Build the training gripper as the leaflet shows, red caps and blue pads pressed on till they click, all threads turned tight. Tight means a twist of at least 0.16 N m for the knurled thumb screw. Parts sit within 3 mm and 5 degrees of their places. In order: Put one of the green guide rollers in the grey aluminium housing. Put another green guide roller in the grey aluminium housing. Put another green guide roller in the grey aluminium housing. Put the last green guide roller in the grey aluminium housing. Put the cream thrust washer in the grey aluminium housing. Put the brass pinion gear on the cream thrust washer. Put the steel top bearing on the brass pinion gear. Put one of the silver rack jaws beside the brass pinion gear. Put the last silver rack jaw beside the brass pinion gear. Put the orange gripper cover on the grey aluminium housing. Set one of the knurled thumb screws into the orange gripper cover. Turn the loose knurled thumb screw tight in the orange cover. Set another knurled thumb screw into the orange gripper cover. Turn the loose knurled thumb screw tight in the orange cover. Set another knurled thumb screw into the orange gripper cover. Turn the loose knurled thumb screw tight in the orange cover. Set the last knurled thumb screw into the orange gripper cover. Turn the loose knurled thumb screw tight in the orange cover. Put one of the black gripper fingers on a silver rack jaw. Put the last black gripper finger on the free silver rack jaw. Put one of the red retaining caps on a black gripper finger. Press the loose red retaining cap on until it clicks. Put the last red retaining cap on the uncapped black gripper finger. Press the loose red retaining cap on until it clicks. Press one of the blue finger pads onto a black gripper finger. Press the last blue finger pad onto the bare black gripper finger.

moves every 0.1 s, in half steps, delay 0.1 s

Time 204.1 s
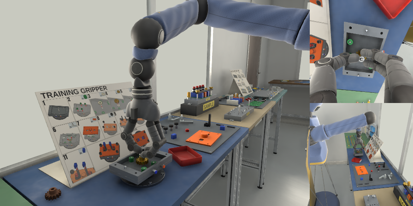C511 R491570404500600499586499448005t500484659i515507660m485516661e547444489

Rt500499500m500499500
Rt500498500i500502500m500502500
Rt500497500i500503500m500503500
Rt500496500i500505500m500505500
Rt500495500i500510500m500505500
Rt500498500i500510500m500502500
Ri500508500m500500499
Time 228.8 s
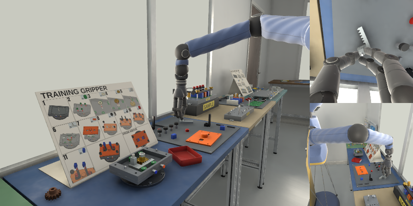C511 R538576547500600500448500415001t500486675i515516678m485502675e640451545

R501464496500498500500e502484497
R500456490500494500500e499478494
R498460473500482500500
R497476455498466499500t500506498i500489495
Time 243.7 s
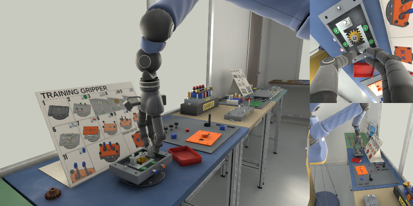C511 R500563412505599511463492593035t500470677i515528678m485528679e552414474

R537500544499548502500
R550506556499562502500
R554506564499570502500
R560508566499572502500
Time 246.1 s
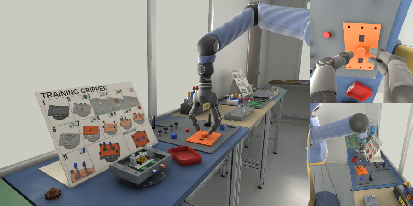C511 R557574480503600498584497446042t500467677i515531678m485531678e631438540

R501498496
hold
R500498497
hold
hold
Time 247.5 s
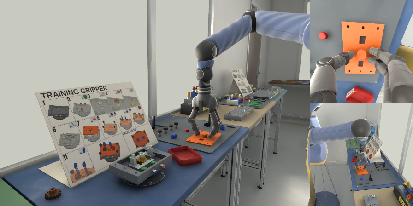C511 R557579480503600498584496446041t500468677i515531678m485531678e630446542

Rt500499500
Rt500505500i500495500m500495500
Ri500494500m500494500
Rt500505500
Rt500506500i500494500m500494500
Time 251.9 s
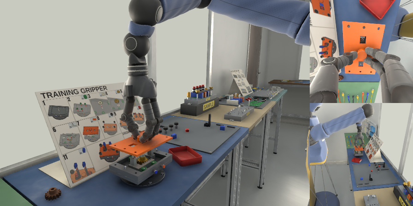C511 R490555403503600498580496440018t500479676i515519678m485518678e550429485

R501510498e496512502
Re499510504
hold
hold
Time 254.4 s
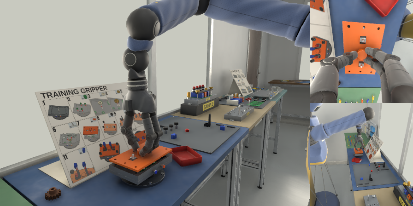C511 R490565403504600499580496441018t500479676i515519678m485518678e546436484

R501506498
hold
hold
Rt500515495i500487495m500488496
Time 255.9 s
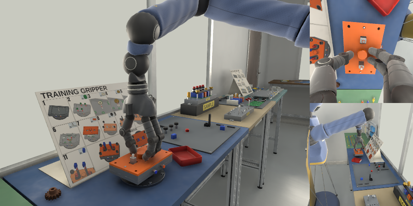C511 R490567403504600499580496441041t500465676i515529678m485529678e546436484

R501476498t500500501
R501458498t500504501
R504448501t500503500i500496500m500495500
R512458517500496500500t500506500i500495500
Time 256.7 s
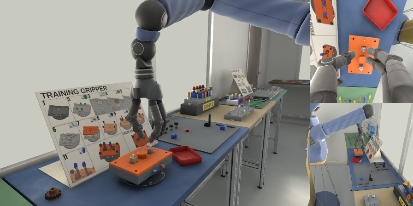C511 R497557417504600499584496447028t500473677i515524678m485524678e559428495

R549512594500486500500t500502500i500499500m500499500e566506571
R551512595500486500500t500501500e569506568
R549512594501486498500m500501500e569504564
R547512592501484498500e570504559
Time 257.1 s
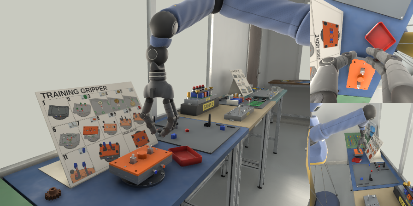C511 R508560438503600499590496456025t500475677i515522678m485522678e574429510

R547512592501484498500e573504556
R548512595500486500500e578506556
R548512595500486500500
R540510592503486500500
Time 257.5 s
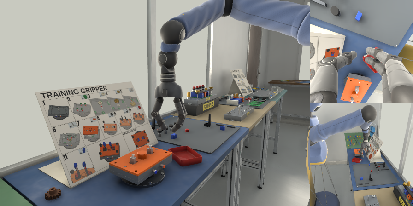C511 R518564459504600498594496467025t500475677i515522678m485523678e591430522

R526512588503486500500
R498512582501486498500e536510523
R469512572500486500500e508512509
R447510562502486501500e485508496
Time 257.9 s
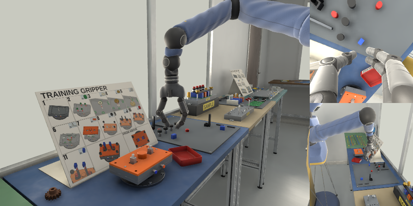C511 R518567477504600498597496477025t500475677i515522678m485523678e599432527

R437510552503488500500e469512491
R442506539502490501500e467514490
R456506527502494501500
R479508514
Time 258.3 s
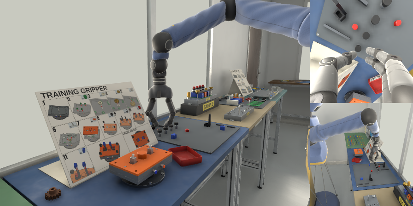C511 R507569487505600499599495484025t500475677i515522678m485523678e594434525

R492512504
R498508499
R501504496
R501500496
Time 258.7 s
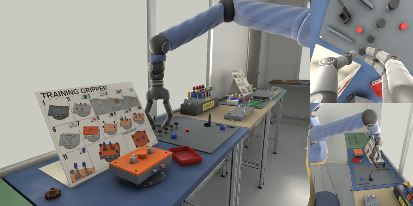C511 R506571488504600499599496485025t500475677i515522678m485523678e592435525

hold
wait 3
R500504497502498501500
R501512498
R502520497
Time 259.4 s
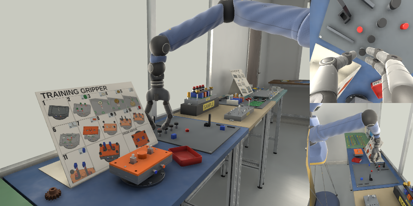C511 R505573488504600500599496485025t500475677i515522678m485523678e592436525

R501520498
R500516497
R500510497
hold
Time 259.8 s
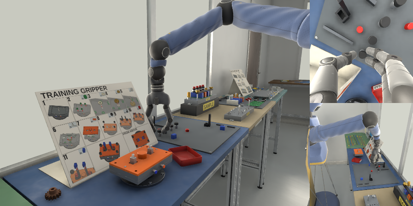C511 R505577488504600500599496485025t500475677i515522678m485523678e591439526

hold
Rt500504500i500496500m500496500
Rt500505500
Rt500505500i500495500m500496500
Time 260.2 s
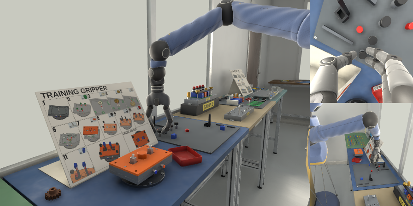C511 R505577488503600500599497485020t500478677i515520678m485520678e591439526

Rt500505500i500495500m500495500
Rt500505500i500495500
Rt500501500i500499500m500495500
Rt500502499i500498499m500499499
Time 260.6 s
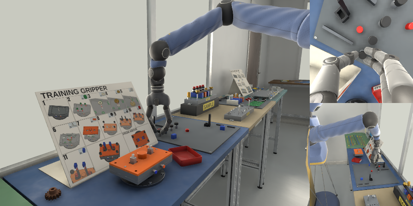C511 R505577488503600500599497485013t500481677i515517679m485517678e591439526

Rt500506497i500496498m500497498
Rt500510496i500493497m500495497
Rt500507497i500495498m500496498
Rm500496499
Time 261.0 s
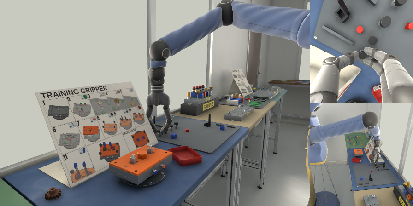C511 R505577488503600500599497485012t500483676i515516678m485517677e591439526

hold
Rm500495499
Rt500506498i500494498
hold
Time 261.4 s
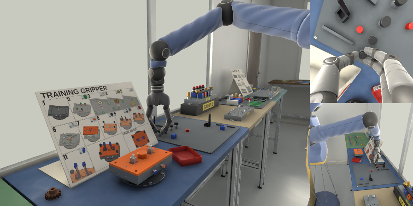C511 R505577488503600500599497485012t500483676i515517678m485517678e591439526

Rt500507498
R501488498
R502476497m500495498
R501464496
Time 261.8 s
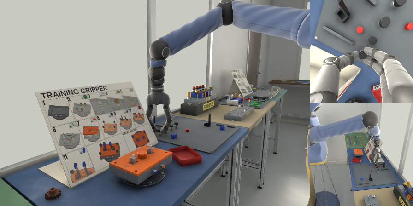C511 R506575488503600500599497485012t500483676i515517678m485517678e592438526

R502460494500498500500e509478495
R515468491500488500500e512478497
R529478485500478500500e517482501
R551486474500462500500e526482505
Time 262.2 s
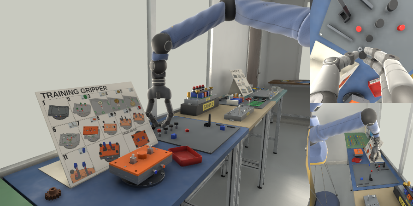C511 R509569486503600500600497494012t500483676i515517678m485517678e595432525

R571488464500448500500e535480507
R583490458501438498500e539476508
R584490454501432498500t500509497i500493498m500494498e536476505
R569490450500430497500e523478500
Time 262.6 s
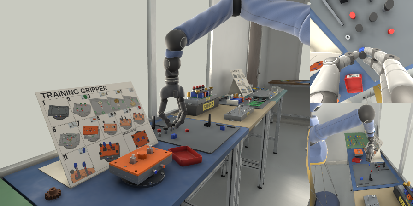C511 R526567478502600502592497538012t500483676i515517678m485517678e603426526

R547488445500432497500m500493498e508478493
R525490438500430497500i500492497e485480483
R503490434500430500500e468482476
R477490429500430500500e449482465
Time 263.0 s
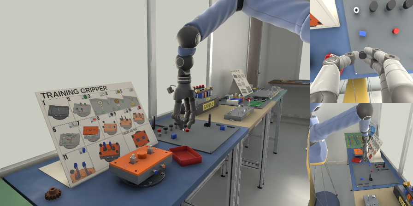C511 R532565466501600504561496579011t500483676i515516678m485516678e600421522

R458490427498432499500e436486455
R443490423500432497500
R434488421500430500500
R430488421499430502500
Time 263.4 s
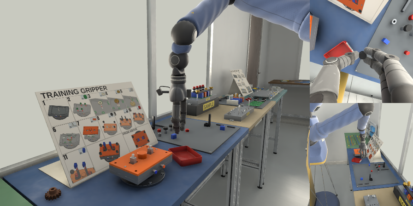C511 R520563450501600504513496599011t500483677i515516678m485516678e584417510

R434490421499432502500e432488440
R433490423500432500500
R433488423500432500500
R439490428499438502500
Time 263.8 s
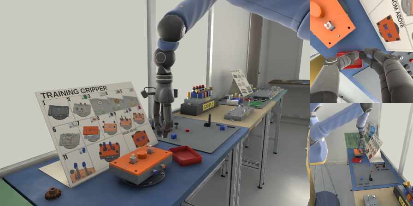C511 R505562433499600504462496592011t500483677i515516678m485516678e569414495

R448492440499446502500
R460494454499460502500
R473496466499472502500e479496468
R486504482499484502500e486502482
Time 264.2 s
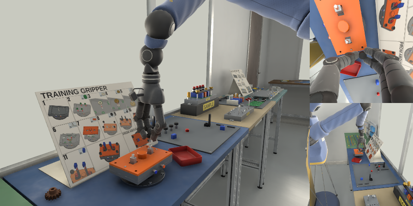C511 R496561423498600502435497576011t500483677i515516678m485516678e562412486

R495510491e490510497
R498508496e493512502
Re498508503
R501500498
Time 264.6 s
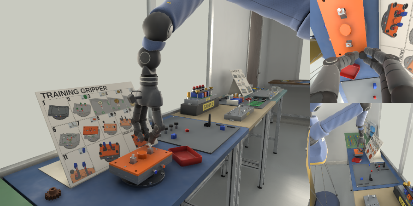C511 R495563422498600502433497574011t500483677i515516678m485516678e560413485

hold
hold
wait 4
R500498497502486501500
R500500497502476501500
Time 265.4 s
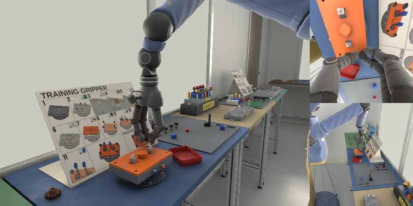C511 R495563423497600502432497573011t500483677i515516678m485516678e560413485

R501502498501476498500
R500504500501482498500
R500506500500490500500
R501510498
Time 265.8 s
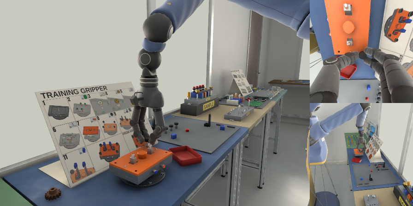C511 R495564423497600502421497561011t500483677i515516678m485516678e560413484

R501512498
R500510497
R500506497
hold
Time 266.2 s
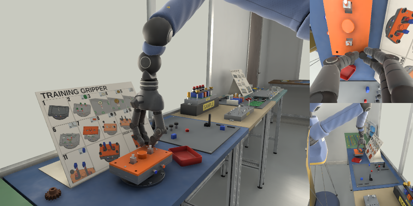C511 R495567423497600502421497561010t500483676i515516678m485516678e559415484

hold
R500500497502540501500t500512495i500490497m500491497
R497498498502582501500t500513494i500489496m500490496
R495498496500600500500
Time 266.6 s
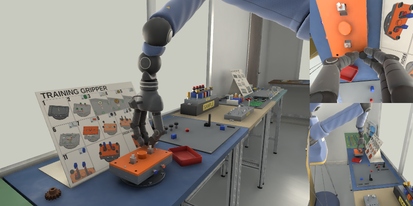C511 R495566423498600503441496581010t500483676i515516678m485515678e558417486

R497498498500602500500e489532514
R496498499500602500500
R497498498500604500500
R497498500500604500500e494536518
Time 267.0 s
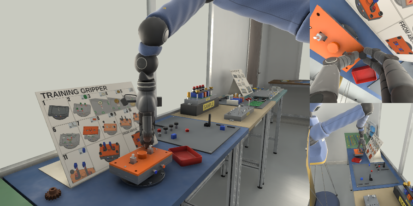C511 R494566423501600503513497599010t500483676i515515678m485515677e556424489

R497498500502604501500
R497498500502604501500
R499498502500602500500
R499498502500602500500e500536523
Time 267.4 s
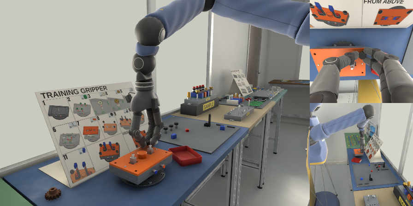C511 R493566423503600502578497562010t500483676i515515678m485515677e556432494

R499498502500602500500
R500498503500600500500
R500498503500600500500e504534524
R502498501500598500500
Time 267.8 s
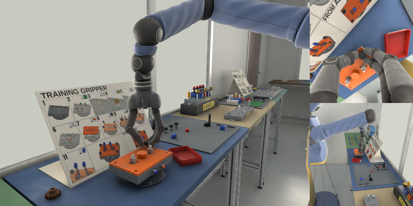C511 R493567423503600500600497491010t500483676i515515677m485515677e557439499

R502498501501598498500
R504498501500596500500e505532519
R504498501500598500500
R504498501500596500500
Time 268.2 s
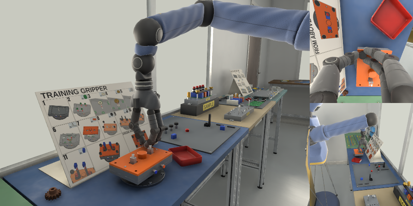C511 R493567424502600498568497426010t500483676i515515677m485515677e558446504

R504498501500596500500e507530518
R504498498500598500500
R504498498500594500500
R504498498500594500500e505528514
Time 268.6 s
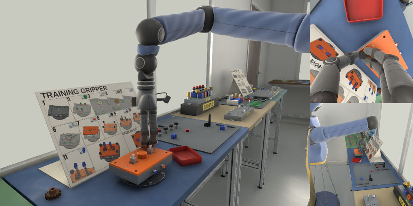C511 R494567424500600497502497400010t500483676i515516678m485515677e560452508

R505498496500592500500
R504498495500594500500
R504498495500594500500e499520504
R504498495500590500500e498504499
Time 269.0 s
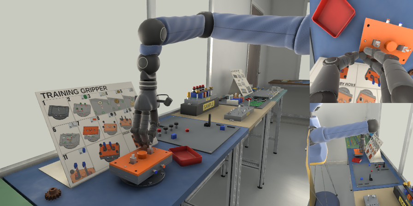C511 R494567424497600498437497422010t500483676i515516678m485515677e560457509

R502498494500586500500e497478490
R501498496500586500500e498482493
R501498496500590500500
R501498496500582500500
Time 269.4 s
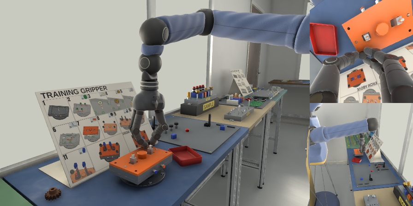C511 R495567424497600500403497477010t500483676i515516678m485515677e559454508

R500498497500550500500e497510500
R500498497500518500500
hold
hold
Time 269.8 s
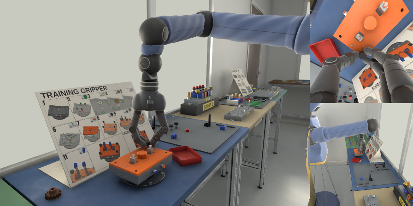C511 R495567423497600501400497500010t500483676i515516678m485515677e559455507

Rt500510497i500493498m500494498
Rt500503499i500498499m500498499
Rt500499500i500501500m500501500
Rt500498500i500502500m500502500
Rt500497500i500504500m500503500
Rt500496500i500505500m500505500
Rt500495500i500506500m500506500
hold
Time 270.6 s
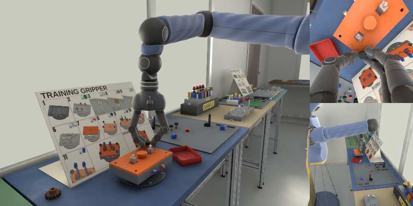C511 R495567424497600501400497499019t500479677i515520678m485519677e559455507

Ri500502500
hold
R500496497500490500500
R501494498500456500500
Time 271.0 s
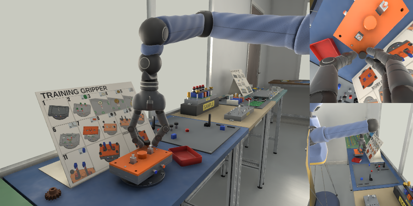C511 R495567424497600501400497499026t500475677i515523678m485523678e559455508

R500492500500422500500e511484506
R500494500500408500500e509480502
R498494499500406500500
R498496499500406500500
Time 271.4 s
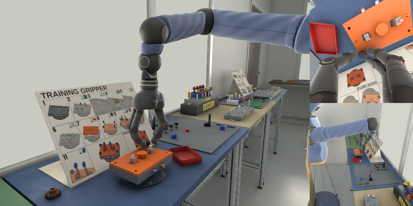C511 R495566424497600498417497445026t500475677i515523678m485523678e560451508

R498496499500406500500e504480495
R498496499502404501500
R497496498502406501500
R498498499501406498500e495478486
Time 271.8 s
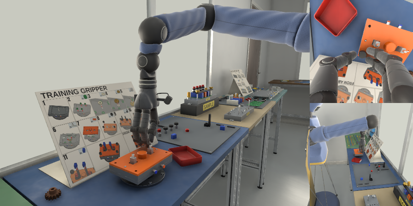C511 R494565424499600497473497404026t500475677i515523678m485523678e560447506

R497498498501406498500
R498496496500404500500
R498498496500404500500e495474484
R497496498502406501500
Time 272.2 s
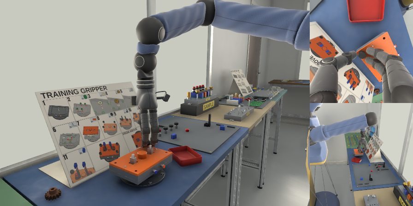C511 R494565424502600497543497410026t500475677i515523678m485523678e559440502

R499496494502404501500
R499498494500400500500e491470473
R499498494501400498500
R499498494501402498500
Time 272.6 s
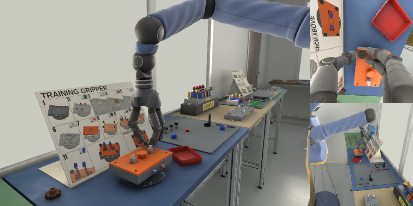C511 R493565424503600499592497462026t500475677i515523678m485523678e557433496

R499496494500402500500e496470476
R501498496500400500500
R502496494500400500500
R504498495500400500500e500468474
